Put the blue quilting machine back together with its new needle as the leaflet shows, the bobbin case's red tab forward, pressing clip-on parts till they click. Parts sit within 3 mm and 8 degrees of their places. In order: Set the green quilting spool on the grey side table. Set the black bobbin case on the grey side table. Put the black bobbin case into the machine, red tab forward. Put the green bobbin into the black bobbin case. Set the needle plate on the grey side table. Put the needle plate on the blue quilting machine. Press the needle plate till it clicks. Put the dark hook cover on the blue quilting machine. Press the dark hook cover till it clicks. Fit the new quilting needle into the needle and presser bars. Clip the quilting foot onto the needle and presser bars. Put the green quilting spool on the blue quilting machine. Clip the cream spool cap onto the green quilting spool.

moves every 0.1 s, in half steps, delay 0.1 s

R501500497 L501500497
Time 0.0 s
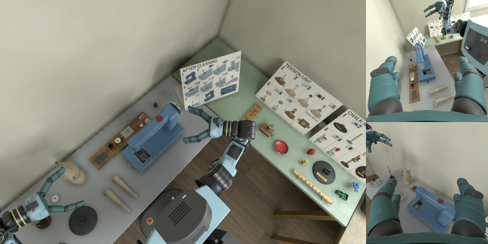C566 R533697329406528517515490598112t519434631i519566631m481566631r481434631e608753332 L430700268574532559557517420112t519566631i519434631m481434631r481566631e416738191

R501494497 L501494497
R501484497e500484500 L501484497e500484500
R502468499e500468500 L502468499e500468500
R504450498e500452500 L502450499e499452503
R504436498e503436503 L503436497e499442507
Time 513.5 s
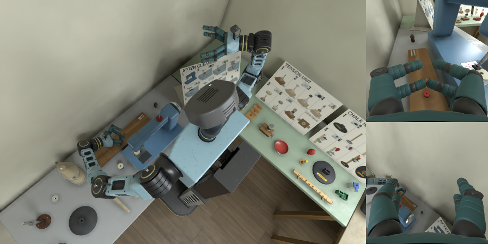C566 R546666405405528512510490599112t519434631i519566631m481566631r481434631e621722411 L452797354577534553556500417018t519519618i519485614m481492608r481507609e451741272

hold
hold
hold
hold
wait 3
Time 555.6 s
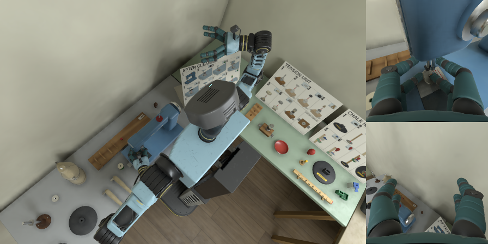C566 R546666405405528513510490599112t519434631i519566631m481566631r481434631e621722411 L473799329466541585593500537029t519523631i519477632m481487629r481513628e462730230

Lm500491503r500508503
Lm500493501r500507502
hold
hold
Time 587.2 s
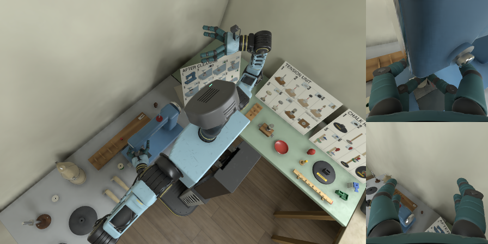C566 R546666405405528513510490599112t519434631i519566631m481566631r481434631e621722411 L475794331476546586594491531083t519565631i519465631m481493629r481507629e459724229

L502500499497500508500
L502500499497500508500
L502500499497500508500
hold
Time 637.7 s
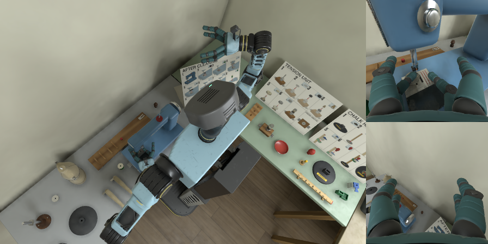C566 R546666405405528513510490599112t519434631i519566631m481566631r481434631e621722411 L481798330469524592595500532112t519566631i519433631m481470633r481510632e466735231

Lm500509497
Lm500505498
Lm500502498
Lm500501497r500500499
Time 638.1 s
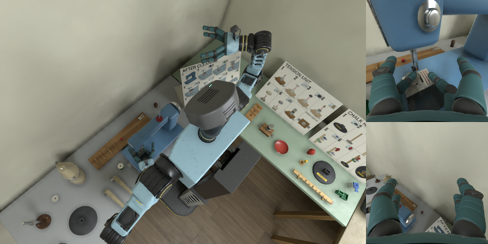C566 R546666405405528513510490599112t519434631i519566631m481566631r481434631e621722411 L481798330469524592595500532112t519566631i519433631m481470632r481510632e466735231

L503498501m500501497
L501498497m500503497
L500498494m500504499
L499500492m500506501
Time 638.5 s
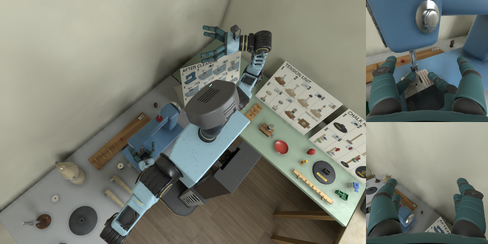C566 R546666405405528513510490599112t519434631i519566631m481566631r481434631e621722411 L481798330470524592595499531112t519566631i519433631m481470629r481510631e466735231

Lm500502502
Lm500499502
L501500497
hold
L502500499m500499500
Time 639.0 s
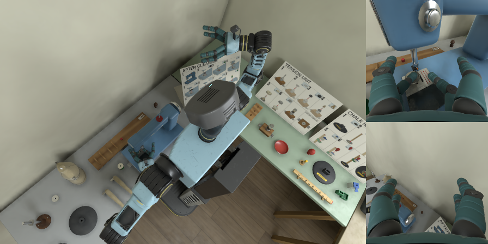C566 R546666405405528513510490599112t519434631i519566631m481566631r481434631e621722411 L481798330470524592595499531112t519566631i519433631m481471631r481510631e466735230

L503500501m500499500
L503500501
L503500501
L503500501
hold
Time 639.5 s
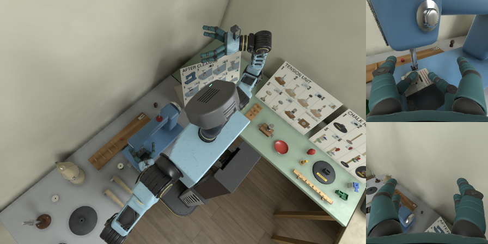C566 R546666405405528513510490599112t519434631i519566631m481566631r481434631e621722411 L481798330470524592595499531112t519566631i519433631m481471631r481510631e466735231

hold
hold
hold
hold
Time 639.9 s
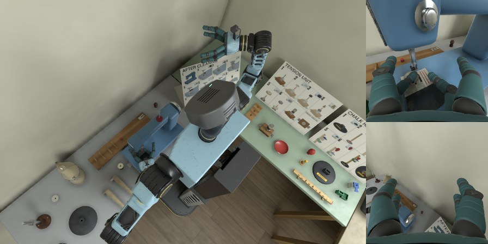C566 R546666405405528513510490599112t519434631i519566631m481566631r481434631e621722411 L482798330470524592595499531112t519566631i519433631m481471631r481510631e466735231

hold
hold
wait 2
L498498496
L496498495
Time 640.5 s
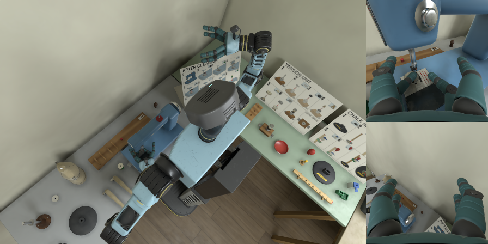C566 R546666405405528513510490599112t519434631i519566631m481566631r481434631e621722411 L482798330470524592595499531112t519566631i519433631m481471631r481510631e466735231

L493498492505500502500
L490498491508500503500
L486500493514500507500
L484502493517500510500
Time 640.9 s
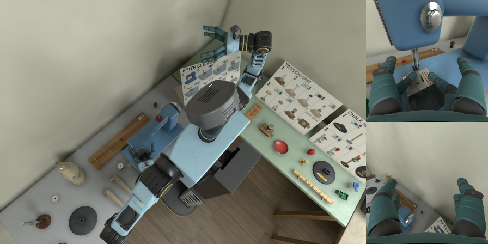C566 R546666405405528513510490599112t519434631i519566631m481566631r481434631e621722411 L480797329469521593595500531112t519566631i519433631m481471631r481510631e466735231

L485504495521500513500
L487504495521500513500
L492504497
L495504498509500505500
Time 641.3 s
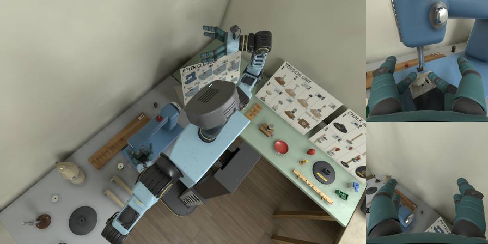C566 R546666405405528513510490599112t519434631i519566631m481566631r481434631e621722411 L478798329469509595595503531112t519566631i519433631m481471631r481510631e467737232

L495504498
hold
hold
hold
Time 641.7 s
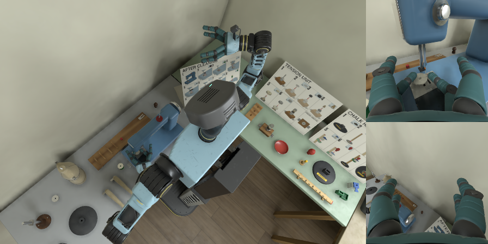C566 R546666405405528513510490599112t519434631i519566631m481566631r481434631e621722411 L477798328469507595595503531112t519566631i519433631m481471631r481510631e467738233

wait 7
L502502499
L502502499501500502500
hold
L499502498
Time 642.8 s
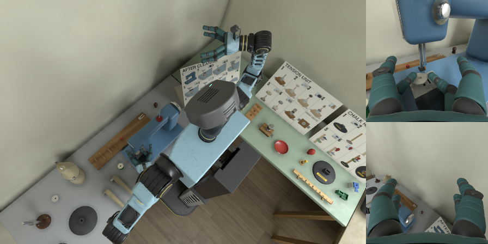C566 R546666405405528513510490599112t519434631i519566631m481566631r481434631e621722411 L477799329468507595595504531112t519566631i519433631m481470631r481510631e468738233

hold
L499502498498500501500
Lm500499500
hold
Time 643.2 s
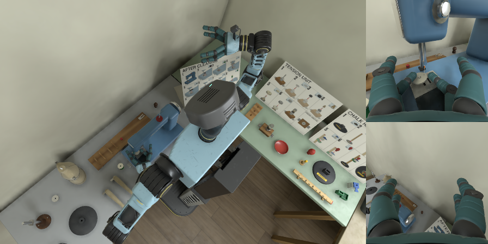C566 R546666405405528513510490599112t519434631i519566631m481566631r481434631e621722411 L477799328468507595595504531112t519566631i519433631m481470631r481510631e468738233

hold
hold
Lm500501500
hold
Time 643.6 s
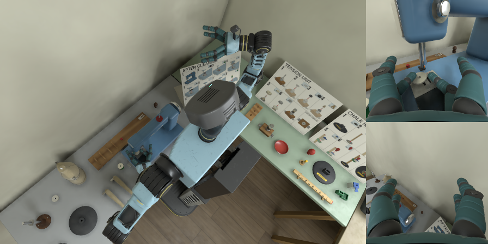C566 R546666405405528513510490599112t519434631i519566631m481566631r481434631e621722411 L477799328468507595595505531112t519566631i519433631m481470631r481510631e468738233

Lm500502500
Lm500502500
Lm500502500
hold
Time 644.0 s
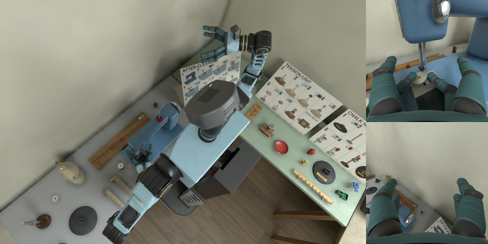C566 R546666405405528513510490599112t519434631i519566631m481566631r481434631e621722411 L477799328468507595595505531112t519566631i519433631m481470631r481510631e468738233

hold
L499500498502500499500m500501500
L499500498503500497500
L499500498502500495500m500499500
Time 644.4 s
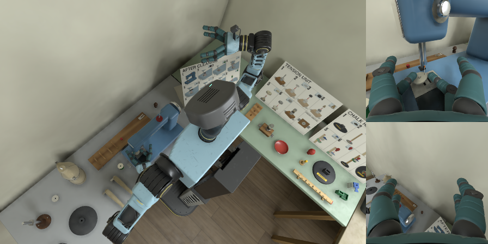C566 R546666405405528513510490599112t519434631i519566631m481566631r481434631e621722411 L477799328468507595595504531112t519566631i519433631m481471631r481510631e468738233

L500502500501500493500
L500502500501500493500
L500502500503500492500
L501502497503500492500
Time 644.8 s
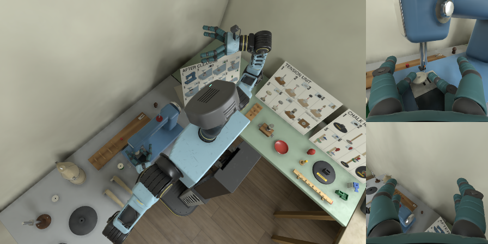C566 R546666405405528513510490599112t519434631i519566631m481566631r481434631e621722411 L477799328469507595595500531112t519566631i519433631m481469631r481510631e468738233

L501502497503500492500m500501500
L499502498501500493500m500502500
Lm500504500
Lm500505499
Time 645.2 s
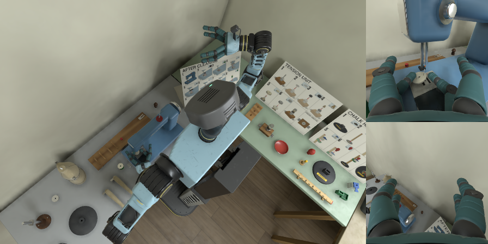C566 R546666405405528513510490599112t519434631i519566631m481566631r481434631e621722411 L477799328469506595595497531112t519566631i519433631m481469631r481510631e467738233

Lm500506499
hold
hold
Lm500505499
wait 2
Lm500504500
Lm500503500
L504504498
Lm500502501
L504504500
L504502500500500500500m500503500
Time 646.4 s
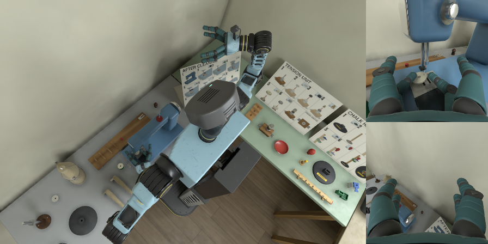C566 R546666405405528513510490599112t519434631i519566631m481566631r481434631e621722411 L477799328469507595595497531112t519566631i519433631m481470631r481510631e467738233

L504502500
L504502500m500505498
L504504500m500505497
L506504500
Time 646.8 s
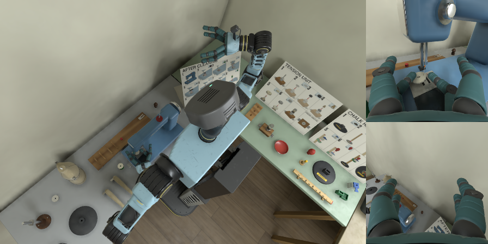C566 R546666405405528513510490599112t519434631i519566631m481566631r481434631e621722411 L477799328469506595595498532112t519566631i519433631m481469631r481510631e468739233

L506502500m500506498
L506502500m500507499
Lm500509499
Lm500511500
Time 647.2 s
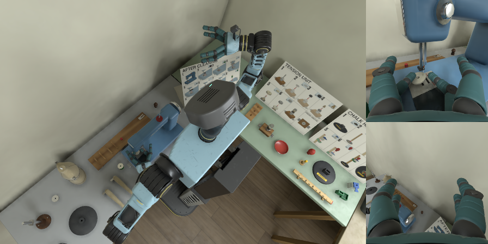C566 R546666405405528513510490599112t519434631i519566631m481566631r481434631e621722411 L477799329469506595595498532112t519566631i519433631m481469630r481510631e468739233

Lm500512501
hold
hold
Lm500508499
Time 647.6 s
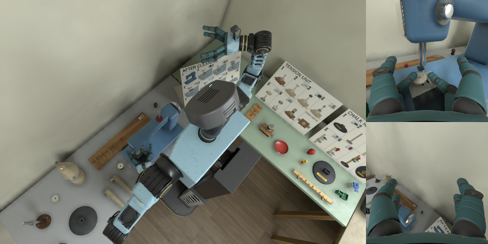C566 R546666405405528513510490599112t519434631i519566631m481566631r481434631e621722411 L478799328469506595595498532112t519566631i519433631m481474632r481510631e468739233

Lm500501499r500499501
L500502500500500500500m500495498
Lm500493497r500499500
Lm500493497
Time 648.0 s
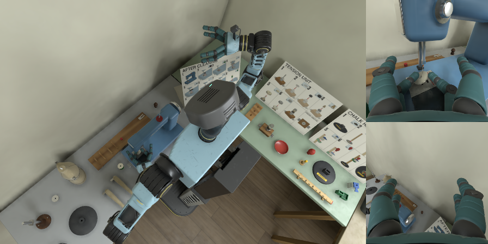C566 R546666405405528513510490599112t519434631i519566631m481566631r481434631e621722411 L478799329469507595595497531112t519566631i519433631m481474631r481509632e468739233

Lm500491498
Lm500497501
Lm500501502r500497499
hold
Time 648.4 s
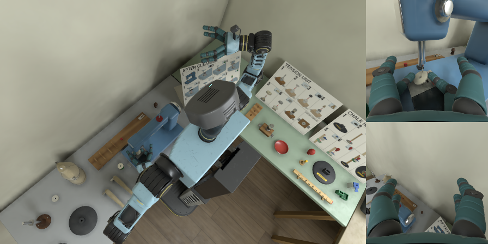C566 R546666405405528513510490599112t519434631i519566631m481566631r481434631e621722411 L478799329469507595595497531112t519566631i519433631m481467629r481509631e468739233

Lm500503501
hold
hold
hold
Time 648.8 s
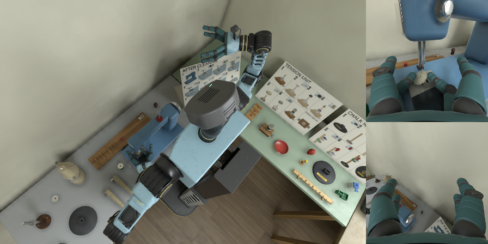C566 R546666405405528513510490599112t519434631i519566631m481566631r481434631e621722411 L478799329469507595595497531112t519566631i519433631m481470631r481507631e468739233

hold
hold
hold
hold
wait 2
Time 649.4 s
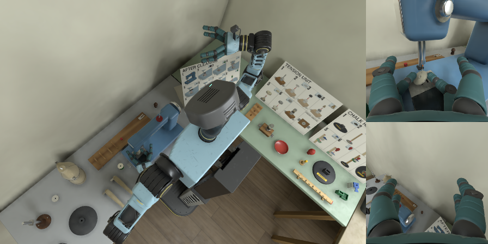C566 R546666405405528513510490599112t519434631i519566631m481566631r481434631e621722411 L478799329469507595595497531112t519566631i519433631m481470631r481507630e468739233

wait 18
Li500499499
hold
hold
Li500501500r500498499
hold
hold
hold
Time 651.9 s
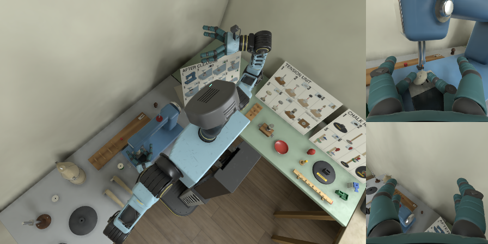C566 R546666405405528513510490599112t519434631i519566631m481566631r481434631e621722411 L478799329469507595595497531112t519566631i519434631m481470631r481506630e468739233

hold
hold
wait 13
L501498497496500502500e493496503
L502498499493500505500
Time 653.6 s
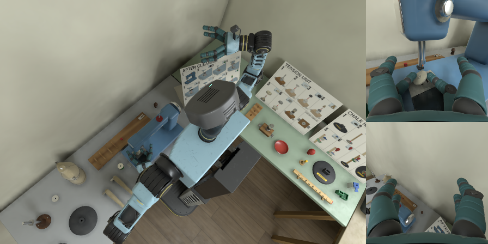C566 R546666405405528513510490599112t519434631i519566631m481566631r481434631e621722411 L478799329469507595595497531112t519566631i519434631m481470631r481506630e468739233

L502498499491500506500
L502500499492500507500
L500498500492498507500r500499499
L502498499492498507500
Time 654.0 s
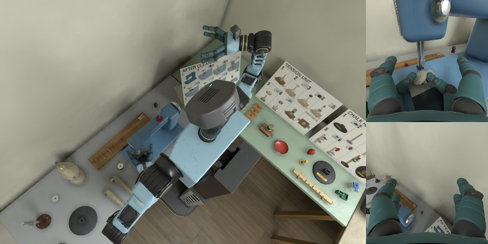C566 R546666405405528513510490599112t519434631i519566631m481566631r481434631e621722411 L478799329468509594595501532112t519566631i519434631m481470631r481506630e467738233

hold
L502500499r500498499
L500500500498500501500
hold
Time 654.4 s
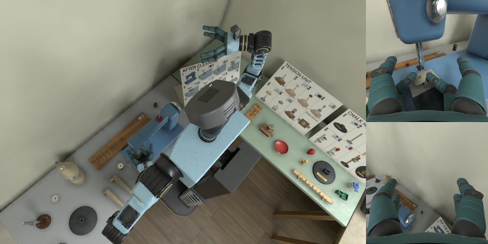C566 R546666405405528513510490599112t519434631i519566631m481566631r481434631e621722411 L478799329467512594594505532112t519566631i519434631m481470631r481505629e467738233

hold
hold
L501500497
hold
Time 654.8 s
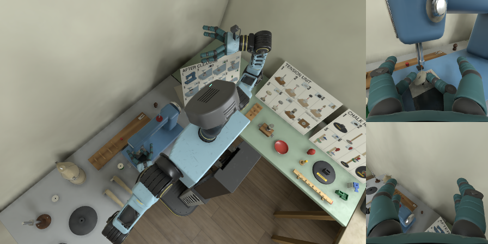C566 R546666405405528513510490599112t519434631i519566631m481566631r481434631e621722411 L478799329467512594594505532112t519566631i519434631m481470631r481505629e467738233

hold
hold
Lr500499500
hold
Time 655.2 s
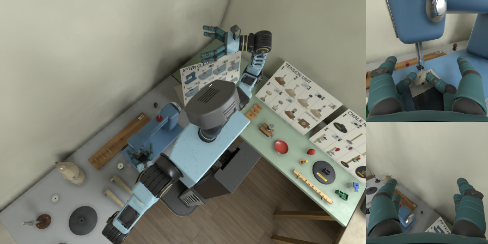C566 R546666405405528513510490599112t519434631i519566631m481566631r481434631e621722411 L478799329467512594594505532112t519566631i519434631m481470631r481505629e467738233

hold
L500500500497500503500
L500498500495500504500r500500499
L500498500494498507500r500500499
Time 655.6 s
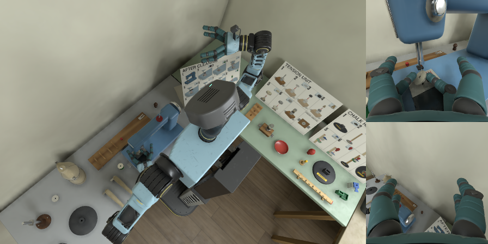C566 R546666405405528513510490599112t519434631i519566631m481566631r481434631e621722411 L478799329467513594594506532112t519566631i519434631m481470631r481504629e467738233

L500498500492498507500r500501500
L502500499492498507500
L503498501491498506500r500499500
L502500499493500505500
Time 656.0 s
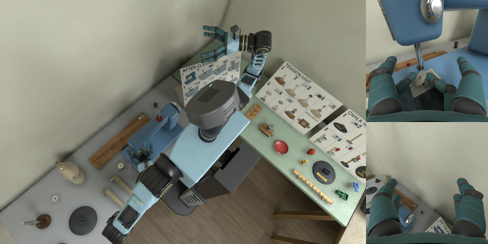C566 R546666405405528513510490599112t519434631i519566631m481566631r481434631e621722411 L478799329466515593594511533112t519566631i519434631m481470631r481505629e468738232

Lr500499500
hold
L500500500500500500500
hold
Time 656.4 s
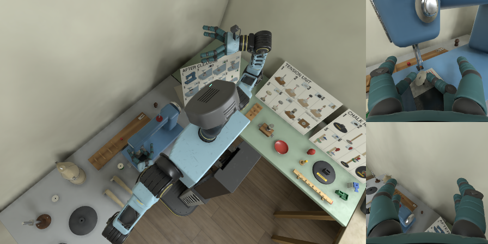C566 R546666405405528513510490599112t519434631i519566631m481566631r481434631e621722411 L478799329466517592594514532112t519566631i519434631m481470631r481505629e467737232

hold
hold
hold
hold
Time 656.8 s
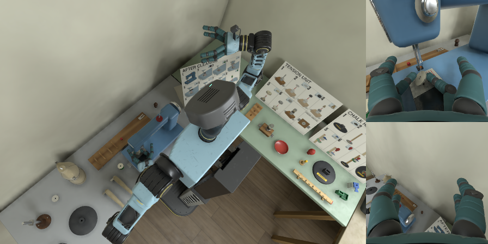C566 R546666405405528513510490599112t519434631i519566631m481566631r481434631e621722411 L478799329465517592594513533112t519566631i519434631m481470631r481505629e467737232

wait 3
L501498497497500503500
L502498499495498504500
L502498499494498507500
L503500501492498507500
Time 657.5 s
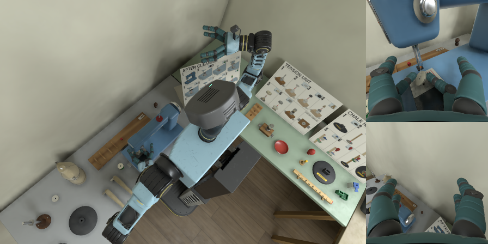C566 R546666405405528513510490599112t519434631i519566631m481566631r481434631e621722411 L478799329465518592593515533112t519566631i519434631m481470631r481505629e468737232

L502500499492498507500
L500500500491498506500
L500498500493498505500
hold
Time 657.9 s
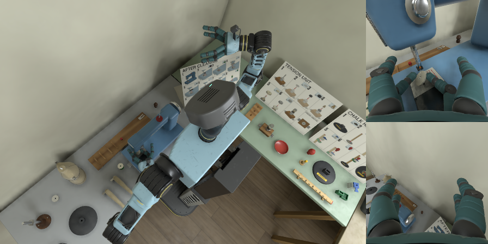C566 R546666405405528513510490599112t519434631i519566631m481566631r481434631e621722411 L479799330463521591592520533112t519566631i519434631m481470631r481505629e468737232

hold
hold
hold
Lr500499499
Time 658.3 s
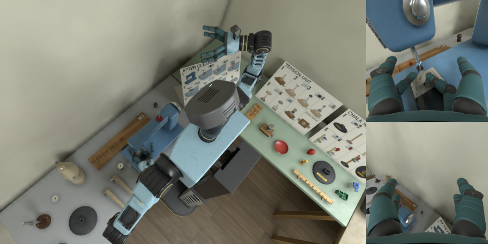C566 R546666405405528513510490599112t519434631i519566631m481566631r481434631e621722411 L479799330463521590592521533112t519566631i519434631m481470631r481505629e468737231

hold
hold
hold
Lr500499500
hold
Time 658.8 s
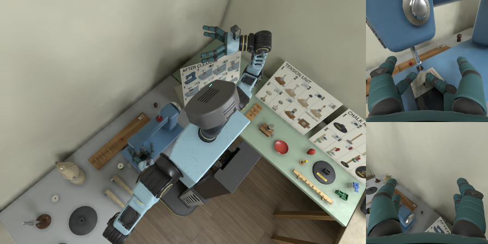C566 R546666405405528513510490599112t519434631i519566631m481566631r481434631e621722411 L479799330463521590592521533112t519566631i519434631m481470631r481505629e468737231

hold
L502500499498500501500r500499500
L502500499494498502500
L502500499491498506500
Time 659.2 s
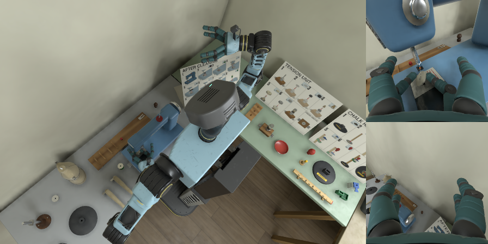C566 R546666405405528513510490599112t519434631i519566631m481566631r481434631e621722411 L479799330462522590592522533112t519566631i519434631m481470631r481504629e468737231

L502500499491496506500
L503500501491496506500
L503498501491496506500r500500499
hold
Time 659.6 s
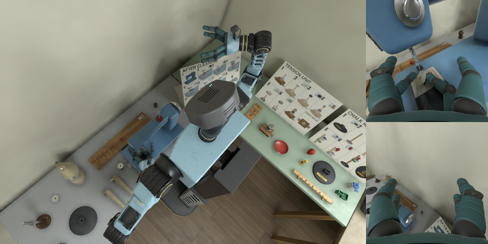C566 R546666405405528513510490599112t519434631i519566631m481566631r481434631e621722411 L479799330460525588590527534112t519566631i519434631m481470631r481504629e469738231

hold
hold
L499500498r500500501
hold
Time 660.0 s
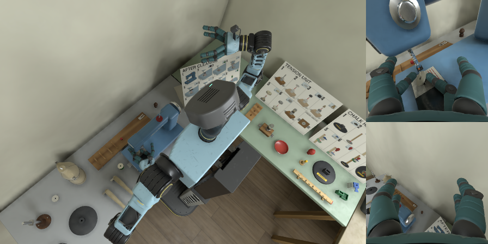C566 R546666405405528513510490599112t519434631i519566631m481566631r481434631e621722411 L479799330459526587590528534112t519566631i519434631m481470631r481505629e469738231

hold
hold
hold
hold
hold
